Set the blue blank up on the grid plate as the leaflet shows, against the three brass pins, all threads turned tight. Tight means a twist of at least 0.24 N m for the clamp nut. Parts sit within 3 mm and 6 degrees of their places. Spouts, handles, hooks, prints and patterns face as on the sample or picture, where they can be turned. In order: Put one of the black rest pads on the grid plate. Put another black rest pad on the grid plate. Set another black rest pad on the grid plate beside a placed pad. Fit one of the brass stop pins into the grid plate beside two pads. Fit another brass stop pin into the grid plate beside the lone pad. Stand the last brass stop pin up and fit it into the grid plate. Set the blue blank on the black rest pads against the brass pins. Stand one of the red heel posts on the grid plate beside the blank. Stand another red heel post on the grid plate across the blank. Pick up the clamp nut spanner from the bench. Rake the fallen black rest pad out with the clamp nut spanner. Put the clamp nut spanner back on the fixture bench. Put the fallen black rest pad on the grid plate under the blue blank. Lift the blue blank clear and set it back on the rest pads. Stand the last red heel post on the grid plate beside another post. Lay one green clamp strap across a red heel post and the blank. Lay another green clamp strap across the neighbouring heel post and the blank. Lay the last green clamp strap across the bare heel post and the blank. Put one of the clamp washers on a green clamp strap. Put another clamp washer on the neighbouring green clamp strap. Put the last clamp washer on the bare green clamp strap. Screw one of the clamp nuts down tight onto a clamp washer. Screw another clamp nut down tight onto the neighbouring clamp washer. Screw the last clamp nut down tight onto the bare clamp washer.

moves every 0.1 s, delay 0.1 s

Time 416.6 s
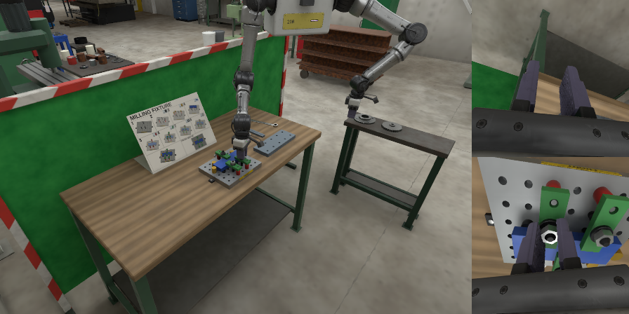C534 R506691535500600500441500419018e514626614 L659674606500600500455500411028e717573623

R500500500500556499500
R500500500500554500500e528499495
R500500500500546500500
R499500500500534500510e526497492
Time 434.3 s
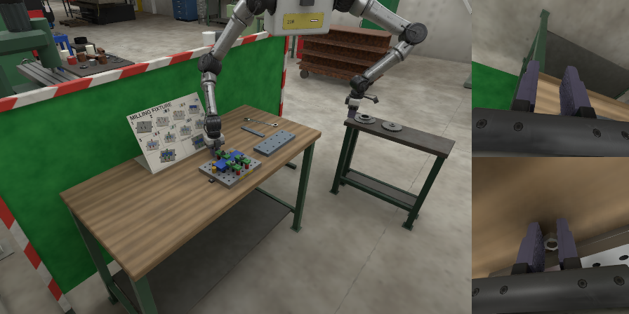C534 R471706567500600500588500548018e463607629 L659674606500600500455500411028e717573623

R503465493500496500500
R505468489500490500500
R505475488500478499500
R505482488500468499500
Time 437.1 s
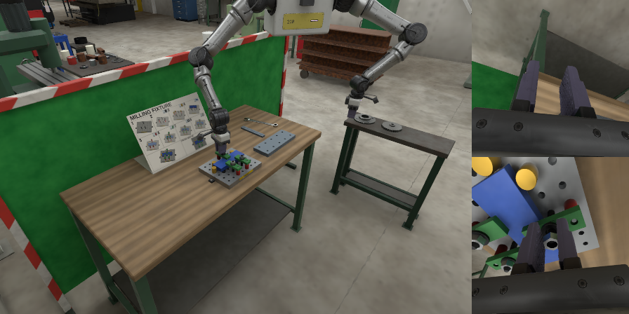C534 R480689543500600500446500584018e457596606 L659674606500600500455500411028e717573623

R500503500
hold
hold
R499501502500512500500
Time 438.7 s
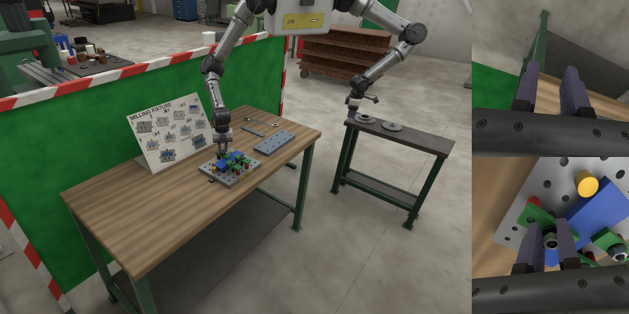C534 R483690548500600499599500490018e471612623 L659674606500600500455500411028e717573623

R505501498500556499500
R504501497500557499500
R503500496500557499500
R502500496500556499500
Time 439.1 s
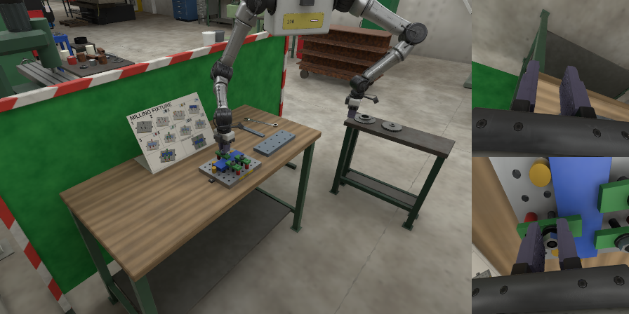C534 R485690546499600499558500419018e484619625 L659674606500600500455500411028e717573623

R501500495500556499500
R500500495499556499500
R499500495499556500500
R498500495500556500500
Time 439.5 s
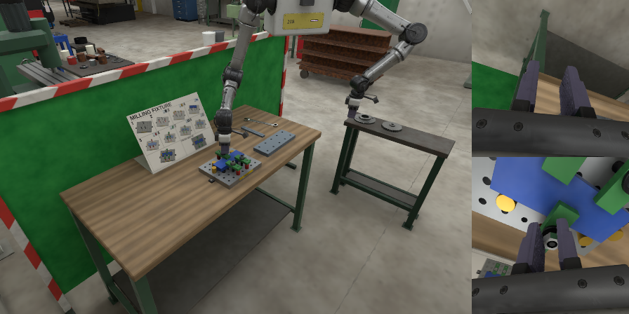C534 R485690544500600499478499402018e499625623 L659674606500600500455500411028e717573623

R497500495500556500500
R496500496500556500500
R495500497499556500500
R494500498499555500500e525500486
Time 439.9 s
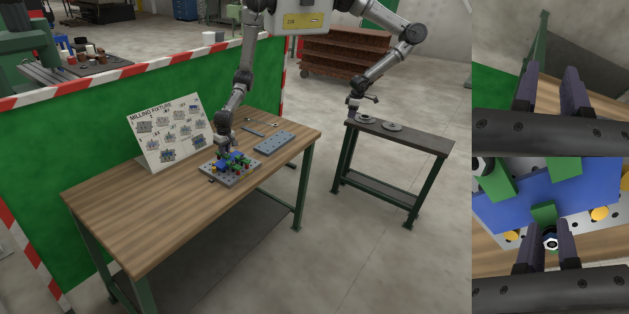C534 R484690542499600500412499452018e513626617 L659674606500600500455500411028e717573623

R494500499500554500500e522499486
R495500500500545500500e521498486
R496500500500534500510e524497484
R497500501500519500500e520497486
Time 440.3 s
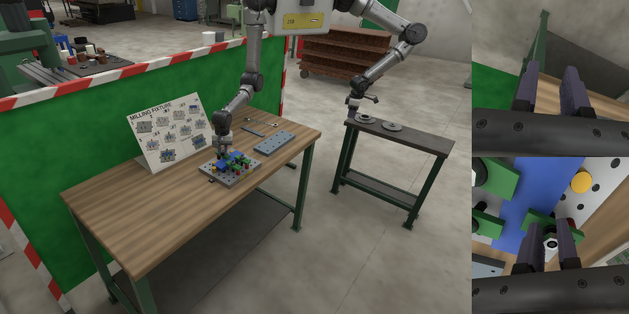C534 R482690542499600500401499517018e523625611 L659674606500600500455500411028e717573623

hold
hold
hold
hold
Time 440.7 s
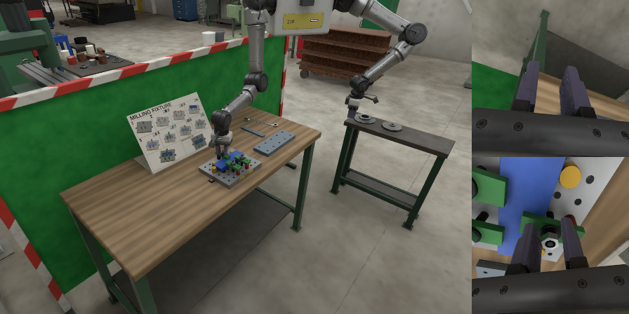C534 R482690543499600500403499523028e526625609 L659674607500600500455500411028e717573623

hold
hold
hold
R501500500500487500500
R501500500500471500500
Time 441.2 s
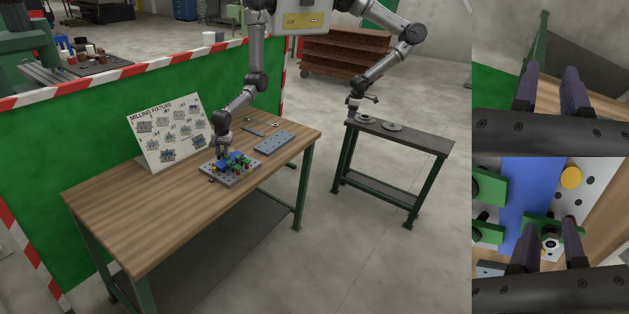C534 R482690542499600500401499515028e525625610 L659674606500600500455500411028e717573623

R500500501500456500500
R499500501500446500500
R499500501500442500500
R497500501500441500500
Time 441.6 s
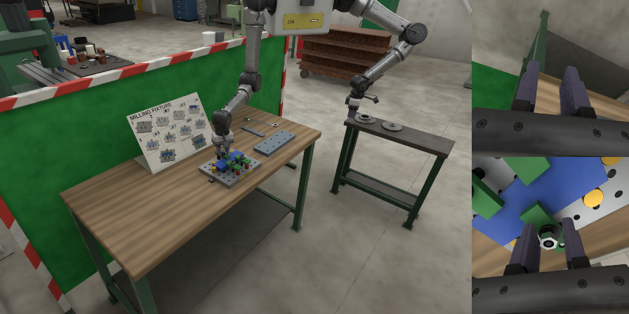C534 R483690543500600500417500444029e515626616 L659674607500600500455500411028e717573623

R497499500499441501500
R497499499499440501500
R497499499499440500500e462493509
R497499498499441500500
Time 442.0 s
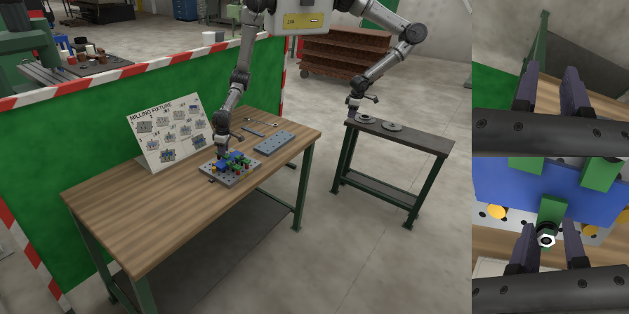C534 R483691544500600500492500400029e501625621 L659674607500600500455500411028e717573623

R498499498499441500500
R499499499499440500500
R499499499500440500500
R500500500500441500500
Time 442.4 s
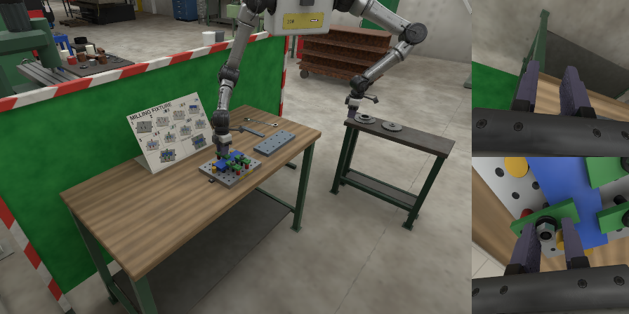C534 R482690543500600499573500431028e487620622 L659674606500600500455500411028e717573623

R501500501500441500500
R500500502500441500500
R500499501500441500500
R500499500500441500500
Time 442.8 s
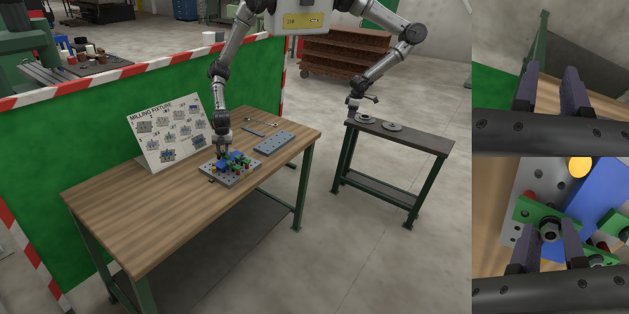C534 R482690544500600500599500513028e474614620 L659674606500600500455500411028e717573623

R500500500500441500500
R500500501500441500500
R500500501500441500500
R500500501500441500500
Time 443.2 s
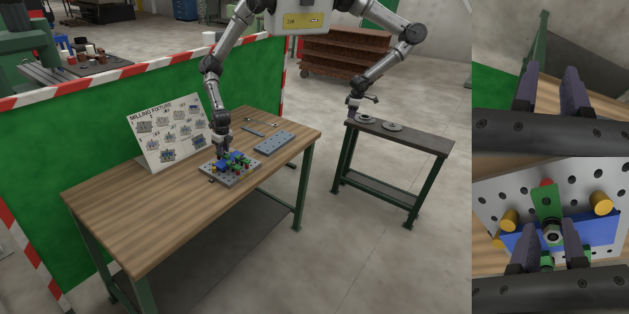C534 R483690544500600500553500585028e466606615 L659674606500600500455500411028e717573623

R500500500500440500500
R500500501500440500500
R500499501500441500500
R500499501500441500500
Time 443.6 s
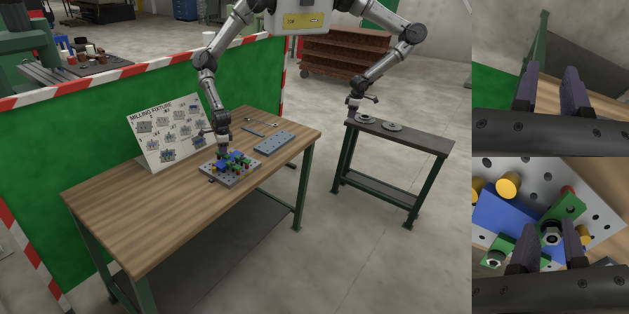C534 R482690545500600500467500594028e460600610 L659674606500600500455500411028e717573623

R501500500500441500500
R501500500500443500500
R500500501500452500500
R500500501500464500472
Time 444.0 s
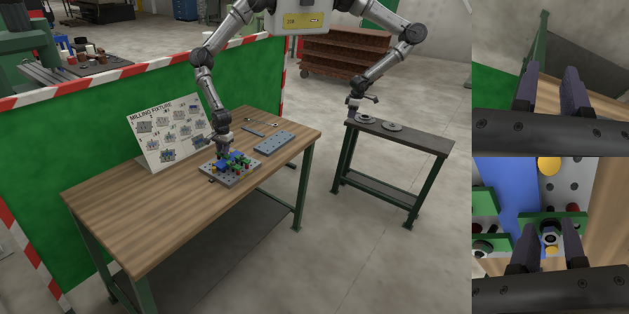C534 R483690545500600500408500540028e457595605 L659674606500600500455500411028e717573623

R500500500500480500500
R500500500500493500500
hold
hold
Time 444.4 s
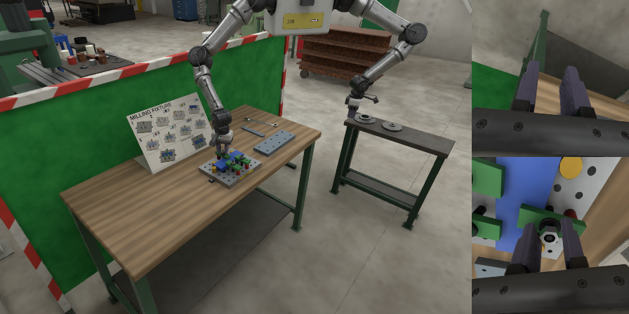C534 R483690545500600500403500523020e456594604 L659674606500600500455500411028e717573623

hold
hold
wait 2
R499500500500513500500
R499500500500527500500e503507507
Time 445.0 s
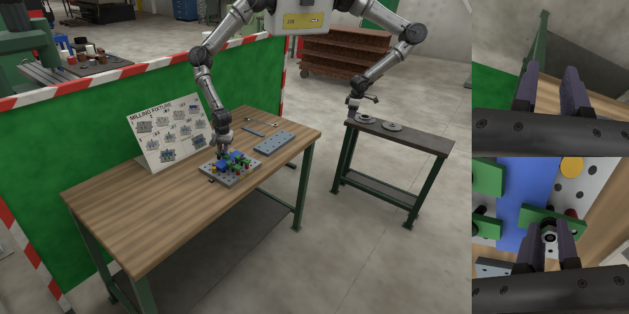C534 R483690545500600500405500530018e457594605 L659674606500600500455500411028e717573623

R499500500500541500500
R499500500500551500500
R499500500500555500500
R499500500500556500500
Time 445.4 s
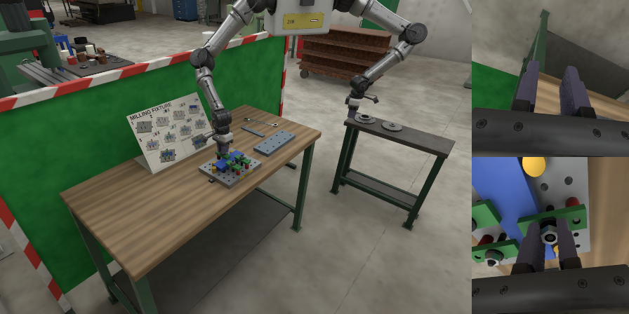C534 R483690545500600500447500585018e459599609 L659674606500600500455500411028e717573623

R499500500500556500500
R499500500500557499500
R499500500500557499500e513515514
R499500500500556500500
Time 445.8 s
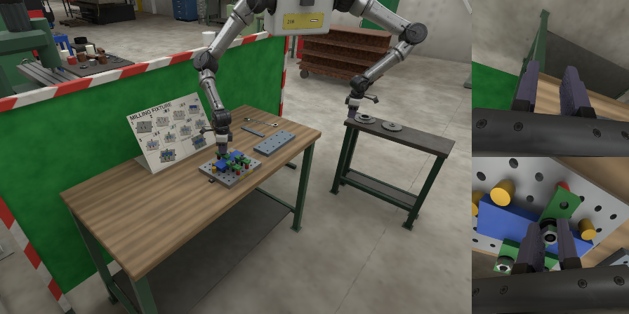C534 R483690545500600500529500596018e463604614 L659674606500600500455500411028e717573623

R499500500500556500500
R499500500500556500500
R499500501500556500500
R499500501500556499500
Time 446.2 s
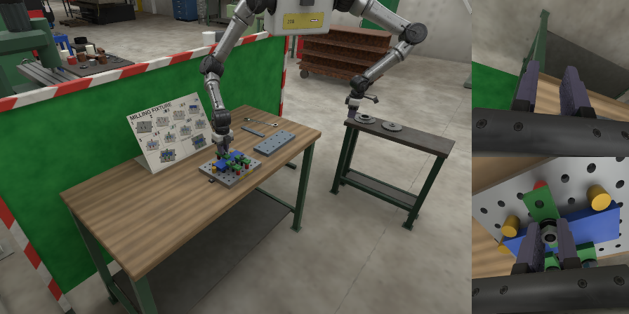C534 R483691545500600499591500542018e470611619 L659674606500600500455500411028e717573623

R499500501500556499500
R499500501500557500500
R500500501500557500500
R500500501500556499500
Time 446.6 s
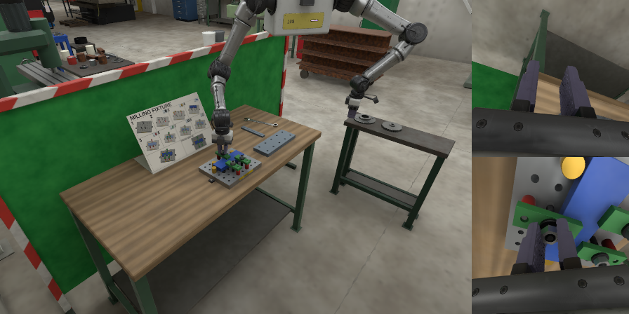C534 R483691545500600499592500460018e480617622 L659674606500600500455500411028e717573623

R500500501500556499500
R500500500500556499500
R500500500500556499500
R500500500500556500500
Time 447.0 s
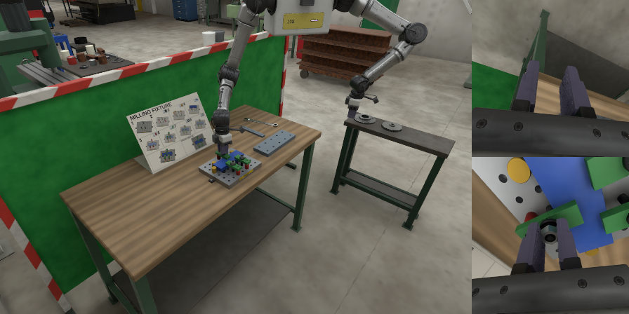C534 R483691545500600499531499405018e493623623 L659674606500600500455500411028e717573623

R500500500500556500500
R500500500500556499500
R500500500500556500500
R500500500500556500500
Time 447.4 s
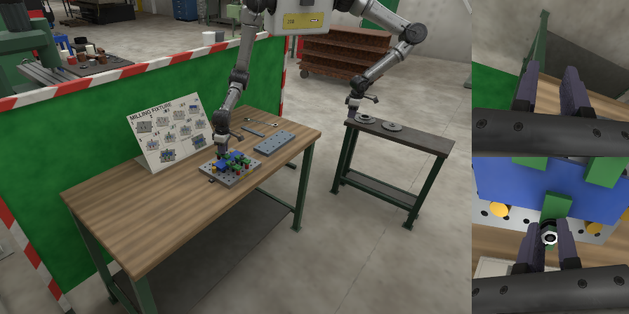C534 R483691545499600500450500414018e508626621 L659674606500600500455500411028e717573623

R500500500499556500500
R499500500499556500500
R499500500500556500500
R499500500500554500500e525497484
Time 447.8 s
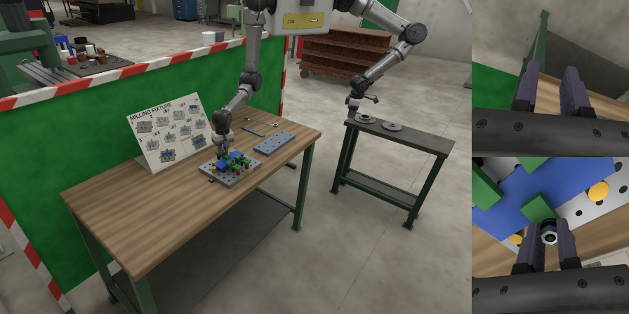C534 R483691545499600500402499480018e522626614 L659674606500600500455500411028e717573623

R499500500500545500500
R499500500500534500510
R499500500500519500500e513497490
hold
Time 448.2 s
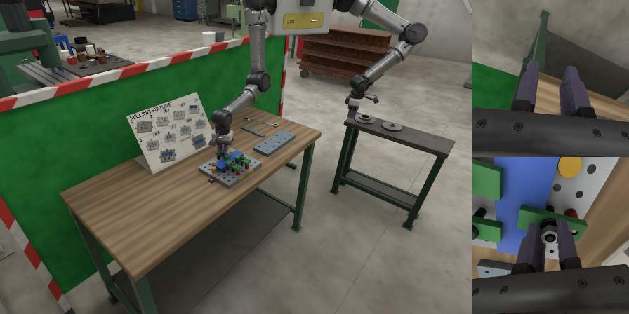C534 R483691545500600500405500531018e530625609 L659674606500600500455500411028e717573623

R499500500500501500500
R500500500
hold
hold
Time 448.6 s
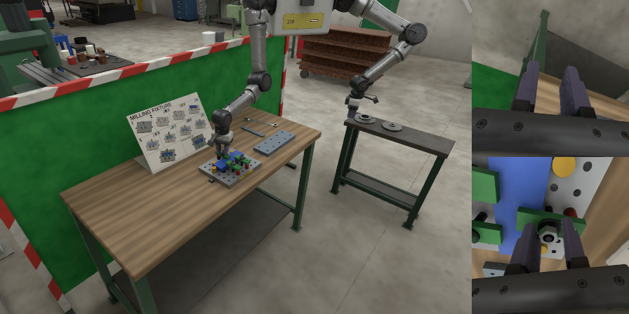C534 R483691545500600500405500532028e530625609 L659674606500600500455500411028e717573623

hold
hold
R500500500500486500500
R500500500500471500500
R499500500500457500500
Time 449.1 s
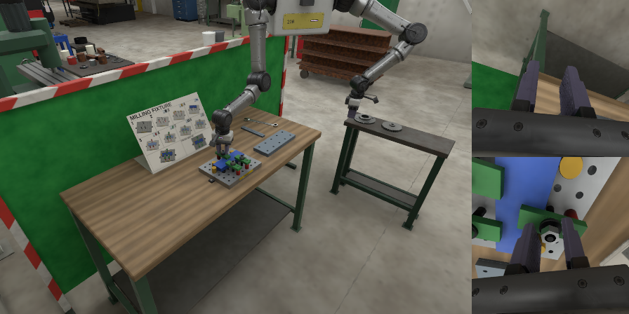C534 R483691545499600500401499512028e528625610 L659674606500600500455500411028e717573623

R500500500500446500500e473504519
R500500500500441500500
R500500501500441500500
R500500499500441499500
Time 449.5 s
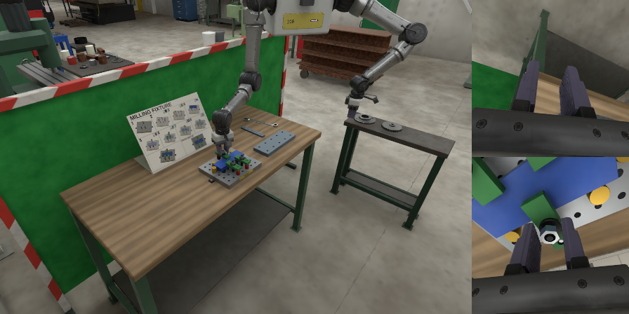C534 R483691545499600500425499434028e516627618 L659674606500600500455500411028e717573623

R500500500500441500500
R499500500500441500500e463496512
R500500500500441499500
R499499500500441499500
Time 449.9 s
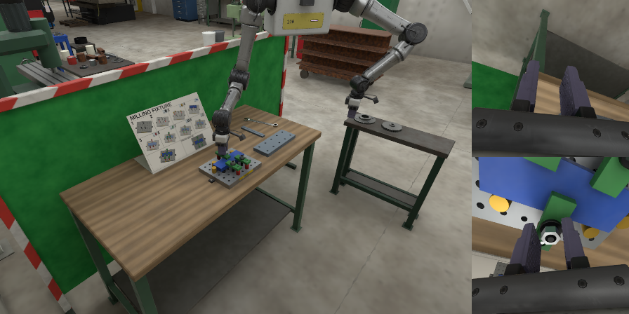C534 R483691545499600500504500400028e500625623 L659674607500600500455500411028e717573623

R500499499499441500500
R500500500500440500500
R500500500500440500500
R500500500500441500500
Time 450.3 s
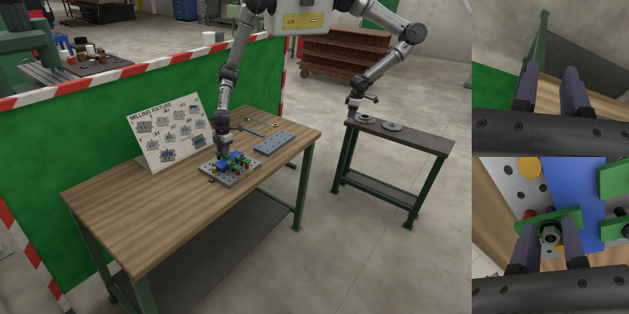C534 R483691545500600499581500441028e486620623 L659674606500600500455500411028e717573623

R500500500500441500500
R500500500500441500500
R499499499500441500500
R500499500500441500500
